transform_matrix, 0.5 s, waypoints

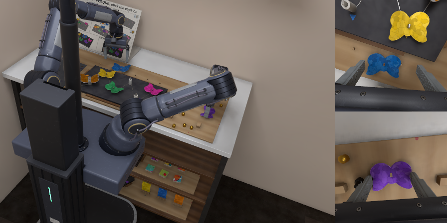R 478 -424 879, 0 0 -100, -100 1 0, 77. L 573 131 942, -3 -5 -100, -23 97 -4, 104. Base. Camera -795 -530 1905, 74 18 -65, 34 -93 13
right matrix: -0.008 -1.000 -0.002 0.478 -1.000 0.008 0.003 -0.424 -0.003 0.002 -1.000 0.879; gripper: 0.077
left matrix: -0.973 -0.229 -0.033 0.573 -0.227 0.972 -0.053 0.131 0.044 -0.044 -0.998 0.942; gripper: 0.104
base: 0.000 0.000 0.000

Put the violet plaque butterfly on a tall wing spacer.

right matrix: -0.008 -1.000 -0.002 0.478 -1.000 0.008 0.006 -0.424 -0.006 0.002 -1.000 0.876
left matrix: -0.984 -0.178 -0.028 0.615 -0.176 0.983 -0.059 0.119 0.038 -0.054 -0.998 0.923
